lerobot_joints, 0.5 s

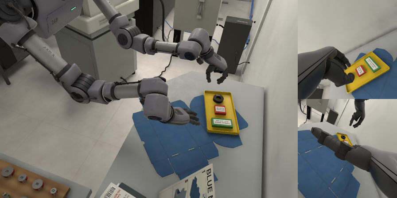R joints 35 -4 79 27 -91 -50, 611 -151 983, 0 0 -100, 53 85 0, 96, tips 120 30 46, 30 139 102, 5 153 102, -20 140 102, -44 120 89. L joints 45 -15 56 -27 -68 26, 709 156 1016, 0 0 -100, -96 -28 0, 27, tips 15 -26 125, 22 -68 125, 5 -68 125, -11 -40 66, -27 -38 60. Torso joints 552. Base. Camera 719 -696 1695, -25 66 -71, 93 37 1
{"right_j1.pos": 34.7, "right_j2.pos": -4.0, "right_j3.pos": 79.2, "right_j4.pos": 26.7, "right_j5.pos": -91.4, "right_j6.pos": -50.0, "right_grip.pos": 100, "right_thumb_x.pos": 119.8, "right_thumb_y.pos": 30.2, "right_thumb_z.pos": 46.3, "right_index_x.pos": 29.8, "right_index_y.pos": 139.3, "right_index_z.pos": 101.6, "right_middle_x.pos": 5.0, "right_middle_y.pos": 153.4, "right_middle_z.pos": 101.8, "right_ring_x.pos": -19.6, "right_ring_y.pos": 140.1, "right_ring_z.pos": 102.2, "right_little_x.pos": -43.7, "right_little_y.pos": 119.7, "right_little_z.pos": 88.6, "left_j1.pos": 44.7, "left_j2.pos": -15.2, "left_j3.pos": 56.4, "left_j4.pos": -26.8, "left_j5.pos": -68.2, "left_j6.pos": 25.9, "left_grip.pos": 28, "left_thumb_x.pos": 15.1, "left_thumb_y.pos": -25.9, "left_thumb_z.pos": 124.6, "left_index_x.pos": 22.3, "left_index_y.pos": -67.8, "left_index_z.pos": 125.3, "left_middle_x.pos": 5.0, "left_middle_y.pos": -67.9, "left_middle_z.pos": 125.2, "left_ring_x.pos": -11.3, "left_ring_y.pos": -40.2, "left_ring_z.pos": 66.4, "left_little_x.pos": -27.1, "left_little_y.pos": -37.7, "left_little_z.pos": 59.9, "t1.pos": 552.3, "forward.pos": 0.0, "left.pos": 0.0, "turn_left.pos": 0.0}

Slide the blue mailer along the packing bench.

{"right_j1.pos": 34.9, "right_j2.pos": -4.0, "right_j3.pos": 79.9, "right_j4.pos": 26.7, "right_j5.pos": -92.2, "right_j6.pos": -49.6, "right_grip.pos": 100, "right_thumb_x.pos": 119.8, "right_thumb_y.pos": 30.2, "right_thumb_z.pos": 46.1, "right_index_x.pos": 29.7, "right_index_y.pos": 139.3, "right_index_z.pos": 101.6, "right_middle_x.pos": 5.0, "right_middle_y.pos": 153.2, "right_middle_z.pos": 101.9, "right_ring_x.pos": -19.8, "right_ring_y.pos": 140.2, "right_ring_z.pos": 102.1, "right_little_x.pos": -44.3, "right_little_y.pos": 121.3, "right_little_z.pos": 85.3, "left_j1.pos": 44.8, "left_j2.pos": -15.3, "left_j3.pos": 57.1, "left_j4.pos": -26.7, "left_j5.pos": -69.0, "left_j6.pos": 25.5, "left_grip.pos": 28, "left_thumb_x.pos": 15.2, "left_thumb_y.pos": -26.0, "left_thumb_z.pos": 124.7, "left_index_x.pos": 22.3, "left_index_y.pos": -67.7, "left_index_z.pos": 124.9, "left_middle_x.pos": 5.0, "left_middle_y.pos": -67.6, "left_middle_z.pos": 125.3, "left_ring_x.pos": -11.3, "left_ring_y.pos": -40.2, "left_ring_z.pos": 66.5, "left_little_x.pos": -27.1, "left_little_y.pos": -37.7, "left_little_z.pos": 60.0, "t1.pos": 500.5, "forward.pos": 0.1, "left.pos": 0.0, "turn_left.pos": 0.0}
